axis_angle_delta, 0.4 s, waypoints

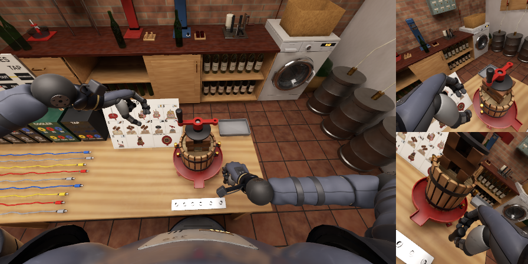R 329 -127 189, -1 8 -100, 99 15 0, 15, tips 15 32 124, 24 63 125, 7 62 125, -10 40 59, -21 39 53. L 457 189 441, -11 -40 -91, -96 27 0, 37, tips 15 -21 124, 23 -72 125, 6 -73 125, -10 -40 66, -22 -39 60. Base. Head 0 55. Camera 122 0 830, 57 0 -82, 0 -100 0

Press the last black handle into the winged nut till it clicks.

right position: 7.3 -0.9 7.6; rotation: -0.01 0.00 1.00 8.2; gripper: 0.0; thumb: 0.2 1.7 -0.5; index: -0.1 -0.9 -0.3; middle: -0.1 -0.7 -0.3; ring: 0.0 0.1 -0.2; little: 0.0 0.1 -0.1
left position: 0.0 0.0 0.0; gripper: 3.7; thumb: 0.0 0.0 0.0; middle: 0.0 0.0 0.0; ring: 0.0 0.0 -0.1; little: 0.0 0.0 0.0
base: 0.0 0.0 0.0
